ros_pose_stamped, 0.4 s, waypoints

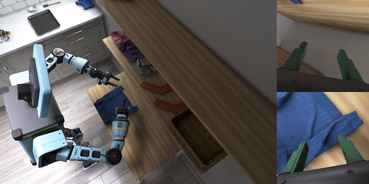R 532 -117 910, 23 41 -88, 87 -49 0, 60. L 601 117 947, 64 -66 -40, 68 72 -12, 60. Base. Camera 322 -699 2236, 26 43 -87, 85 -53 -1
right_pose: {position: {x: 0.5323, y: -0.1168, z: 0.9100}, orientation: {x: -0.838, y: -0.488, z: -0.211, w: 0.125}}
right_gripper: {position: 0.0596}
left_pose: {position: {x: 0.6007, y: 0.1174, z: 0.9470}, orientation: {x: 0.278, y: 0.788, z: -0.247, w: 0.491}}
left_gripper: {position: 0.0599}
base: {forward: 0.0000, left: 0.0000, turn_left: 0.000}

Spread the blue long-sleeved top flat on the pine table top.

right_pose: {position: {x: 0.5324, y: -0.1167, z: 0.9103}, orientation: {x: -0.838, y: -0.488, z: -0.211, w: 0.125}}
left_pose: {position: {x: 0.6111, y: 0.1311, z: 0.9279}, orientation: {x: -0.008, y: 0.860, z: -0.344, w: 0.376}}
base: {forward: -0.0001, left: 0.0000, turn_left: 0.000}
